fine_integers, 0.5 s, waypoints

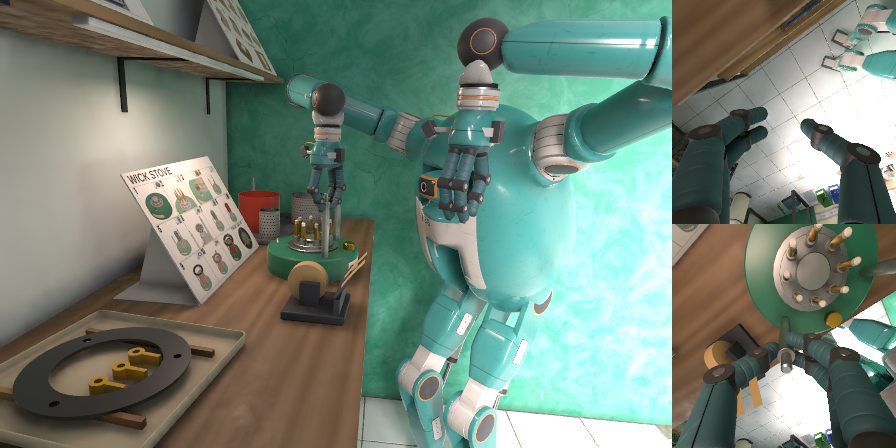R 409 -112 189, 0 0 -100, -95 -31 0, 6, tips 0 -13 145, 12 9 146, -12 11 146. L 402 287 258, 1 0 -100, -96 -27 -1, 35, tips 0 27 145, 12 -25 146, -12 -25 147. Base. Camera 919 722 386, -53 -81 -24, -84 54 4
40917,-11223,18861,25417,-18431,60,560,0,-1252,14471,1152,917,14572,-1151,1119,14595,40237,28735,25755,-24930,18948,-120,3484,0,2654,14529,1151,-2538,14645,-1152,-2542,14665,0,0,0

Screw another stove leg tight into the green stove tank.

40868,-11338,18848,12596,-28742,45,0,0,969,13315,1152,-644,13825,-1152,-635,13728,40224,28736,25736,-24932,18949,-117,3505,0,2626,14506,1151,-2487,14635,-1151,-2551,14659,-3,3,1
